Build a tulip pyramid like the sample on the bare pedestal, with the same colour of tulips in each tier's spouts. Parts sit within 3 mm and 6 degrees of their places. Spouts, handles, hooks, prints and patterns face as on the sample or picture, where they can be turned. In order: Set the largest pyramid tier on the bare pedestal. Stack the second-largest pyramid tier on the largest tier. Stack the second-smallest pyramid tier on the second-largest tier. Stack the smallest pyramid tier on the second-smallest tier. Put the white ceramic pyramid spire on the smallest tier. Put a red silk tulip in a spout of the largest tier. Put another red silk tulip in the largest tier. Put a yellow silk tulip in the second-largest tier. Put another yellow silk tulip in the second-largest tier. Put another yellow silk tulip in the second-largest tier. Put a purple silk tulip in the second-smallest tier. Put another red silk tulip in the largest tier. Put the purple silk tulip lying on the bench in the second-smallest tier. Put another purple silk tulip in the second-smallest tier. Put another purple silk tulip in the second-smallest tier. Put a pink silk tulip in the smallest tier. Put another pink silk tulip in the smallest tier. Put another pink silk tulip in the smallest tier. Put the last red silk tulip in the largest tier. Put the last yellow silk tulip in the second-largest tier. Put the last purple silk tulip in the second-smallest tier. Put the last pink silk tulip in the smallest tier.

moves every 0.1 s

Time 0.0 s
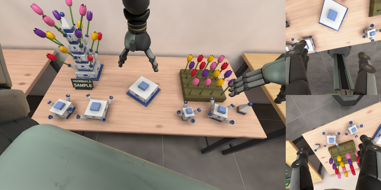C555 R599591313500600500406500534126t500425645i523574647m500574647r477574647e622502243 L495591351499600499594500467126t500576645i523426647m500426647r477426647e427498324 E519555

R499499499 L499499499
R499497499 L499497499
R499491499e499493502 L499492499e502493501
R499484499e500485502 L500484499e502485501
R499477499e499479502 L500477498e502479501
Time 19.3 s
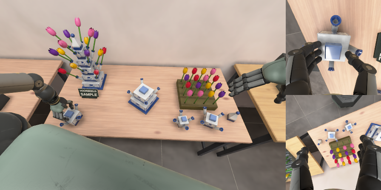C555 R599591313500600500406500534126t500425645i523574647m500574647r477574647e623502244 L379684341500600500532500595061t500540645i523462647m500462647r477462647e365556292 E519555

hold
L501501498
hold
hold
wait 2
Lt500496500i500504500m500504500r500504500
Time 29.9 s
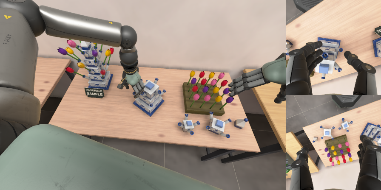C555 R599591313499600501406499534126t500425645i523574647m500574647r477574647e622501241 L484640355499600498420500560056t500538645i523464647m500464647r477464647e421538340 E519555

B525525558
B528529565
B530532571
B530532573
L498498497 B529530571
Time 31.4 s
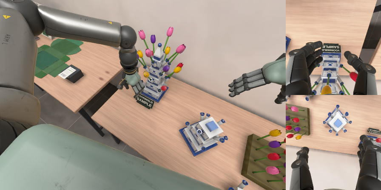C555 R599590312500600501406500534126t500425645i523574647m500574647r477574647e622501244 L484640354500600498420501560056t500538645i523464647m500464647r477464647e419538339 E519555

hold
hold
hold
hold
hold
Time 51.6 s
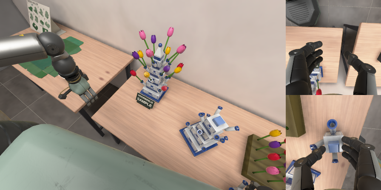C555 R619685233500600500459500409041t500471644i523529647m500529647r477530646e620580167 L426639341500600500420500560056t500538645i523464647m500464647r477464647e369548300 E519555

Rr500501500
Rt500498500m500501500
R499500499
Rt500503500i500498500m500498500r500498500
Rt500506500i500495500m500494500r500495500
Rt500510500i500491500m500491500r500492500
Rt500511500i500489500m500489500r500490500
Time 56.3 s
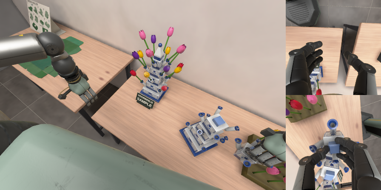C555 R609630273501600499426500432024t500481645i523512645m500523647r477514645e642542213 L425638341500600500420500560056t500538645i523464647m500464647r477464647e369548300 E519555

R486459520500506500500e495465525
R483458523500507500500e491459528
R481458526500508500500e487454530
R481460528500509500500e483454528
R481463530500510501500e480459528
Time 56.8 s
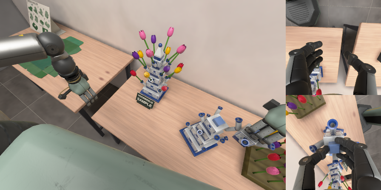C555 R600607287502600499417501444024t500481645i523512645m500523647r477514645e636520227 L426639341500600500420500560056t500538645i523464647m500464647r477464647e369548300 E519555

R480465532500511501500e477460529
R478476535501512501500e476468533
R478490535501512501500e479482536
R484512525501509501500e488499531
R493530512501505500500
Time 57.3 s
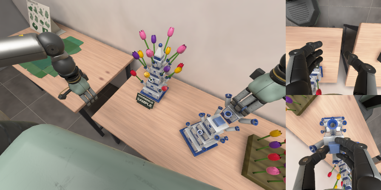C555 R589599305501600500407500463024t500481645i523512645m500523647r477514645e626507244 L426639341500600500420500560056t500538645i523464647m500464647r477464647e369548299 E519555

R499532502
R501523498e506517508
R501512497
R500505497
Rm500483495r500499500
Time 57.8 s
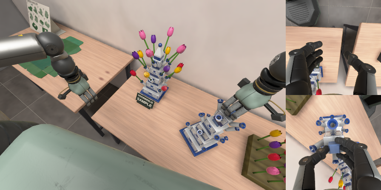C555 R589610306501600500407501464024t500481645i523512645m500523647r477514645e627513248 L425638341500600500420500560056t500538645i523464647m500464647r477464647e369548299 E519555

R500500499
hold
hold
R500499498
hold
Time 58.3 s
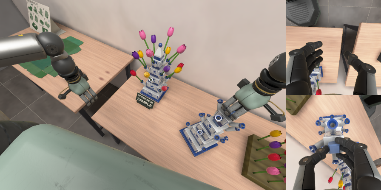C555 R589611306501600500407501464024t500481645i523512645m500522648r477513645e628513248 L425639341500600500420500560056t500538645i523464647m500464647r477464647e369548299 E519555

hold
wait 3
R501499498
hold
hold
hold
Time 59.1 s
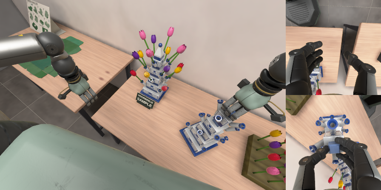C555 R589611306501600500407501464024t500481645i523512645m500522648r477513645e628513248 L425638341500600500420500560056t500538645i523464647m500464647r477464647e369548299 E519555

R502502500500500502500
R503505501500499504500
R503507500
R502507499
R500507498
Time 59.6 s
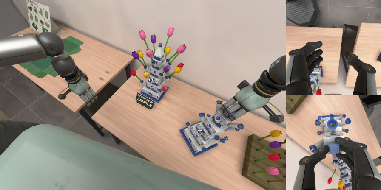C555 R590614307497600500407497463024t500481645i523512645m500522648r477513645e629516248 L425638341500600500420500560056t500538645i523464647m500464647r477464647e369548299 E519555

R500507498m500482494
R500507499
R500506499
R500504499
R500502498
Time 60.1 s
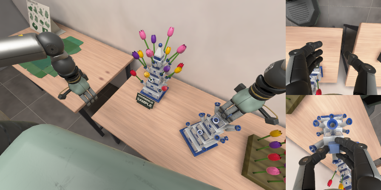C555 R590618307497600500407497463024t500481645i523512645m500522648r477513645e630518249 L425639341500600500420500560056t500538645i523464647m500464647r477464647e369548299 E519555

hold
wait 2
R501500499t500505498m500491497
Rt500499500m500499500
Ri500501500m500501500r500501500
hold
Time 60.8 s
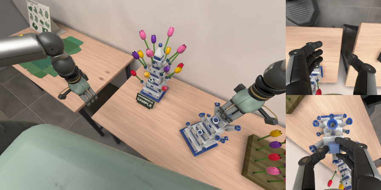C555 R590618307497600500407497463026t500480645i523512645m500524648r477513645e630518249 L426639341500600500420500560056t500538645i523464647m500464647r477464647e369548299 E519555

Rt500499500i500502500m500501500r500502500
Ri500502500r500502500
Rt500494499i500506500m500504499r500506500
Rt500492500i500511501m500507499r500511501
Rt500489500i500514501m500509499r500514501
Rt500489500i500515501m500509499r500515501
Rt500488500i500514501m500510500r500514501
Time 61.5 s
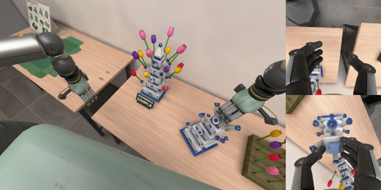C555 R590618307497600500407497463043t500471645i523525646m500532647r477526646e630518249 L426639341500600500420500560056t500538645i523464647m500464647r477464647e369548299 E519555

Rt500491500i500510501m500506500
Rm500503500
Rm500499500
Rt500497500m500499500
Ri500501500r500501500
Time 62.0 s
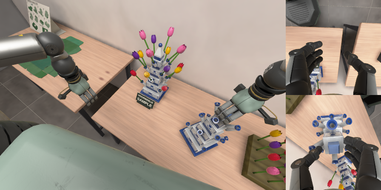C555 R590618307497600500407497463059t500462645i523537647m500538647r477537647e630518249 L426639341500600500420500560056t500538645i523464647m500464647r477464647e369548299 E519555

R500494499
R500485499
R507480492502500502500
R518482480505500506500t500500501e518504455
R530489470508499509500t500501500
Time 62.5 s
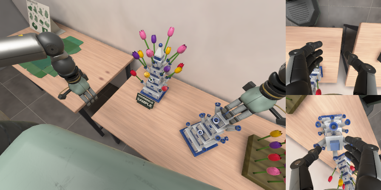C555 R593611303494600504407495463061t500460645i523538647m500538647r477538647e634518238 L426639340500600500420500560056t500538645i523464647m500464647r477464647e370548299 E519555

R537499463509499510500t500501500
R539507460510499511500
R538511462510498511500
R536513463509498510500
R536514462508499508500
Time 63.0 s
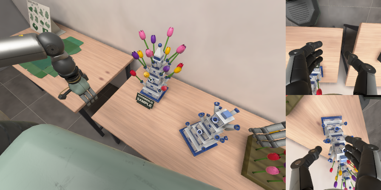C555 R612615284473594521411484458060t500460645i523538647m500538647r477538647e640548196 L425639341500600500420500560056t500538645i523464647m500464647r477464647e369548300 E519555

R536514462506499506500e483543451
R537515461504499503500e484518461
R538516460502499501500e486502468
R536516461500499498500e489496476
R535517462498499496500e491494482
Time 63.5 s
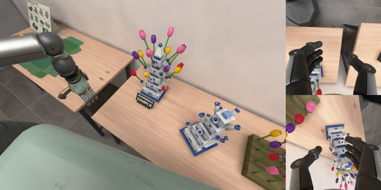C555 R632623263467590527413482455060t500460645i523538647m500538647r477538647e631559175 L426638341500600500420500560056t500538645i523464647m500464647r477464647e369548300 E519555

R535518463496498494500e493489487
R534519464495498491500e495483489
R534520463493499489500e495480491
R533519464492499489500e498480495
R533520464492498489500e499479498
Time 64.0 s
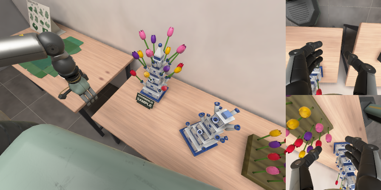C555 R651634243481597517412491454060t500460645i523538647m500538647r477538647e628550169 L426638341500600500420500560056t500538645i523464647m500464647r477464647e369548300 E519555

R533520464493498489500e498479497
R535519463494499490500e498484498
R535520462494499492500
R535519463495499493500
R535518464496499494500
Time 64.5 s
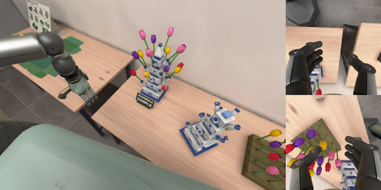C555 R671645223496600505413499452060t500460645i523538647m500538647r477538647e628543169 L426638341500600500420500560056t500538645i523464647m500464647r477464647e369548300 E519555

R535517464497499496500
R536518464498499498500
R536519464499499499500
R535522466500498499500
R532528469
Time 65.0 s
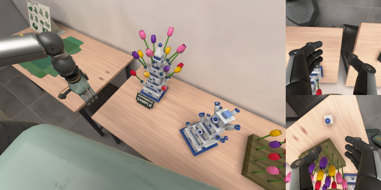C555 R691656203499600502414500449060t500460645i523538647m500538647r477538647e632545176 L426638341500600500420500560056t500538645i523464647m500464647r477464647e369548300 E519555

R527533473499499499500
R520539480
R512539487
R503530494
R499519498
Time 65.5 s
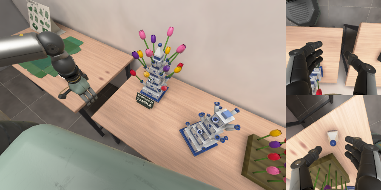C555 R700676194499600501415500448060t500460645i523538647m500538647r477538647e638556191 L425638341500600500420500560056t500538645i523464647m500464647r477464647e368548300 E519555

R498508499
R498501499500500500500
hold
hold
hold
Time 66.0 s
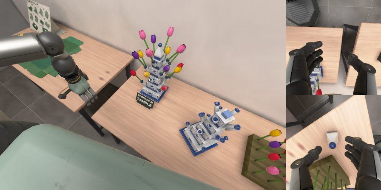C555 R700678194499600501415500448060t500460645i523538647m500538647r477538647e638557192 L425638341500600500420500560056t500538645i523464647m500464647r477464647e369548300 E519555

R499499500
R499499501
R499498501
hold
hold
hold
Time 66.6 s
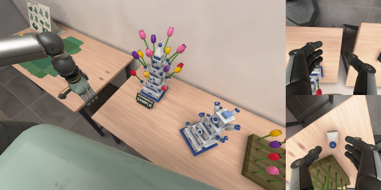C555 R700678194499600501415500448060t500460645i523538647m500538647r477538647e638557192 L425638341500600500420500560056t500538645i523464647m500464647r477464647e369548300 E519555

R500507501500498499500
R500515502500496499500
R500522501500496500500
R500527499
R499529499
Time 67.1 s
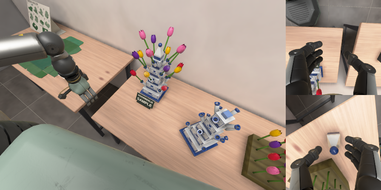C555 R701687195500600501417500444060t500460645i523538647m500538647r477538647e639565198 L425638341500600500420500560056t500538645i523464647m500464647r477464647e369548300 E519555

R499528499
R499524499
R499519499
R499511499
R499503499
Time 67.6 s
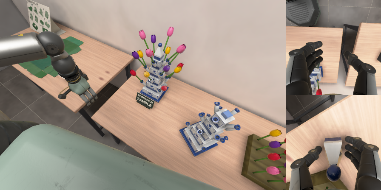C555 R700700195500600501417500444060t500460645i523538647m500538647r477538647e636578203 L425638341500600500420500560056t500538645i523464647m500464647r477464647e369548300 E519555

R499498500500500499500
hold
hold
Rt500502500i500498500m500498500r500498500
Rt500505500i500495500m500495500r500495500
Rt500509500i500491500m500492500r500491500
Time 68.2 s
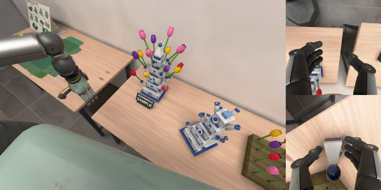C555 R700699195500600500417501444059t500461645i523537647m500537647r477537647e637577202 L425638341500600500420500560056t500538645i523464647m500464647r477464647e369548300 E519555

Rt500511500i500489500m500489500r500489500
Rt500512500i500489500m500488500r500489500
Rt500503500i500498500m500498500r500499500
Rt500506498i500498499m500499499r500498499
Rt500510497i500496499m500497499r500496499
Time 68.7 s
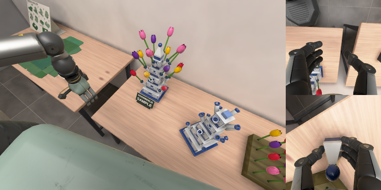C555 R700699195500600500417501444041t500470645i523528647m500528647r477528647e637577202 L425638341500600500420500560056t500538645i523464647m500464647r477464647e369548300 E519555

Rt500511497m500495499r500495499
Rt500511497i500493498m500493498r500493498
R499499499
hold
Rm500494499r500494499
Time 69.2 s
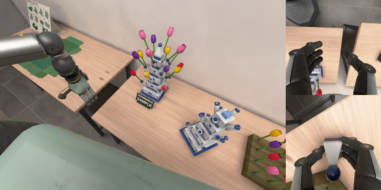C555 R700699195500600500417501444039t500471645i523527646m500527646r477527646e636577202 L425638341500600500420500560056t500538645i523464647m500464647r477464647e369548300 E519555

R499497500
R499490500
R499480500
R496468501500501500500
R490459504
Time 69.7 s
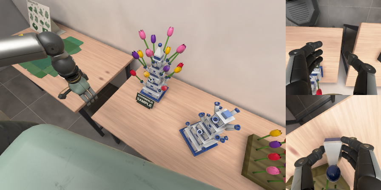C555 R699689195501600500417501445039t500471645i523527646m500527646r477527646e638567199 L425638341500600500420500560056t500538645i523464647m500464647r477464647e369548300 E519555

R481456507
R473456511501501501500
R467458514
R463462516500501502500
R461465518500501502500
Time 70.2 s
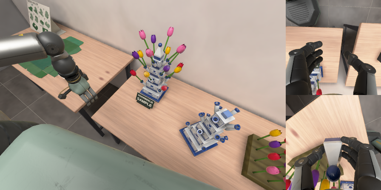C555 R683668203499600501416500446039t500471645i523527646m500527646r477527646e633547178 L426638341500600500420500560056t500538645i523464647m500464647r477464647e369548301 E519555

R460467519501502501500e482484469
R459469520501502501500
R460470522501502502500
R463472525
R466473530501501501500
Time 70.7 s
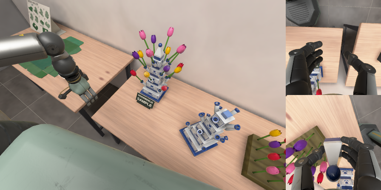C555 R665653214498600502414500449039t500471645i523527646m500527646r477527646e625540166 L426638341500600500420500560056t500538645i523464647m500464647r477464647e369548301 E519555

R470476536501502501500
R474479540501502501500e506506507
R479482545501502502500e512511515
R485485548
R489489549501501501500
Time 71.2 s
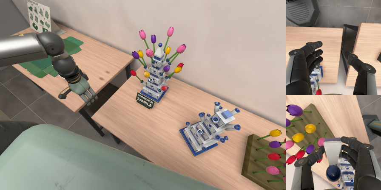C555 R651641240497600504413499451039t500471645i523527646m500527646r477527646e629542171 L426638341500600500420500560056t500538645i523464647m500464647r477464647e369548300 E519555

R494492551
R497494553501501500500
R498495552501502500500
R495493551
R491490550501501499500
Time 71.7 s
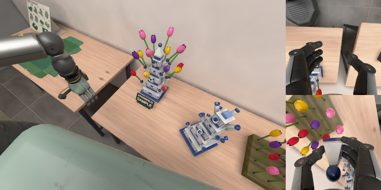C555 R649638269497600506411500454039t500471645i523527646m500527646r477527646e639550192 L425638341500600500420500560056t500538645i523464647m500464647r477464647e369548300 E519555

R487488544501501499500
R484487537500502500500e506502536 Le501500500
R481485532
R477482529500501499500
R474482525499501499500
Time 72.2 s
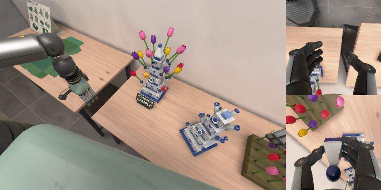C555 R639631288498600505410501456039t500471645i523527646m500527646r477527646e642552211 L425639341500600500420500560056t500538645i523464647m500464647r477464647e369549300 E519555

R469477525499502500500e499473531
R463474523499502500500e497470532 Le501498500
R459470519499502500500e495469530
R457469514499502500500e493469528
R457470511498502500500e490466528
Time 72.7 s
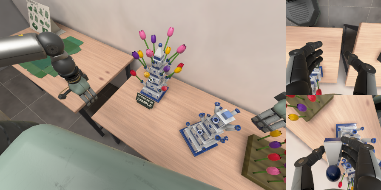C555 R619616299499600503409501460039t500471645i523527646m500527646r477527646e641536226 L426638341500600500420500560056t500538645i523464647m500464647r477464647e369548299 E519555

R455470511498502500500e486460529
R455470510499502500500e481457528
R456472510499502500500e478456526
R456480509498502500500e476462528
R458490509498502500500e478475530
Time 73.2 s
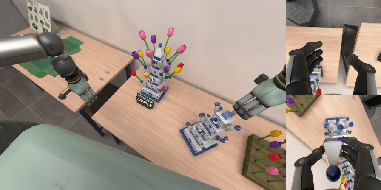C555 R595603305501600500407501463039t500471645i523527646m500527646r477527646e631513241 L426639341500600500420500560056t500538645i523464647m500464647r477464647e369548300 E519555

R471503506e487492523
R486513502
R497512499500500501500
R501506498
R501501499
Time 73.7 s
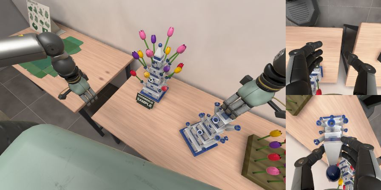C555 R589607307500600499407500464039t500471645i523527646m500527646r477527646e627512248 L425639341500600500420500560056t500538645i523464647m500464647r477464647e369548299 E519555

R500500499
R500500499
hold
hold
hold
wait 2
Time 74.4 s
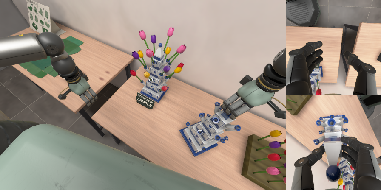C555 R589607307500600499407500464039t500471645i523527646m500527646r477527646e628513248 L425639341500600500420500560056t500538645i523464647m500464647r477464647e369548299 E519555

R500500497
hold
hold
hold
R501505499500499500500
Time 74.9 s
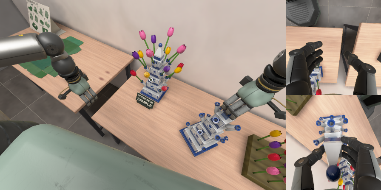C555 R589608307500600499407500464039t500471645i523527646m500527646r477527646e628513248 L426639341500600500420500560056t500538645i523464647m500464647r477464647e369548299 E519555

R501510499500498500500
R501511499
R501508499
R500507499
R500507498
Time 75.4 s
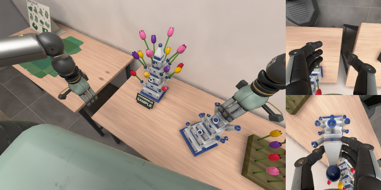C555 R589613307500600499407500462039t500471645i523527646m500527646r477527646e628515249 L425639341500600500420500560056t500538645i523464647m500464647r477464647e369548299 E519555

R500508498
R500507499
R500504499
hold
R501500498
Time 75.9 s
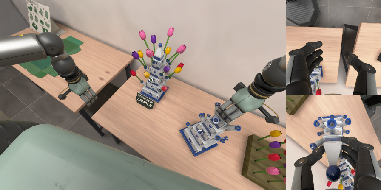C555 R589616307500600499407500462039t500471645i523527646m500527646r477527646e628517250 L426639341500600500420500560056t500538645i523464647m500464647r477464647e369548299 E519555

hold
hold
R500499499
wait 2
E492500
E468500
E435500
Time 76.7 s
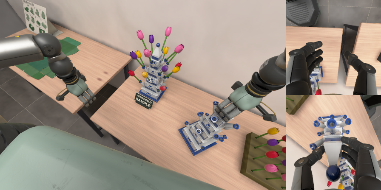C555 R586616310500600499409500459039t500471645i523527646m500527646r477527646e628517255 L421639338500600500417500556056t500538645i523464647m500464647r477464647e367548294 E517555

E404500
E388500
E391500
E413500
E446500
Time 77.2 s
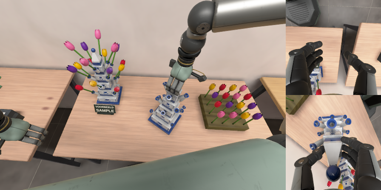C555 R535616344501600499443500418039t500471645i523527646m500527646r477527646e598517318 L378639284500600500400500507056t500538645i523464647m500464647r477464647e353548219 E486555

hold
hold
hold
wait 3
Rt500508498i500496499m500496499r500495499
Rt500502500i500499500m500499500r500499500
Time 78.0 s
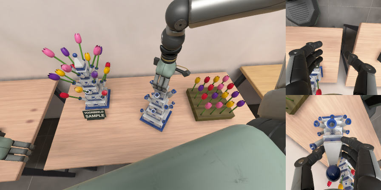C555 R524616347501600499450500413039t500471645i523527646m500527646r477527646e590517327 L374639273500600500400500498056t500538645i523464647m500464647r477464647e355548206 E481555

Rt500499500i500501500m500501500r500501500
hold
Rt500499500i500501500m500501500r500501500
Ri500501500m500501500r500501500
Rt500497500i500503500m500503500r500503500
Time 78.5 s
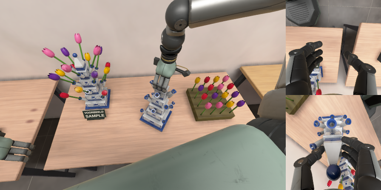C555 R524616347501600499450500413043t500469645i523529647m500529647r477529647e590517327 L374639273500600500400500498056t500538645i523464647m500464647r477464647e355548206 E481555

Rt500493500i500507500m500507500r500507500
hold
hold
Rt500498500
hold
R501498499r500501500
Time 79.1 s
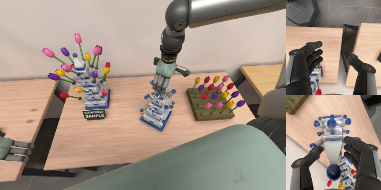C555 R524616347501600499450500413055t500463645i523535647m500536647r477535647e590517327 L374639273500600500400500498056t500538645i523464647m500464647r477464647e355548206 E481555

R501490499
R501480499
R501469499e501484491
R502462499e501480489
R502459499e501481488
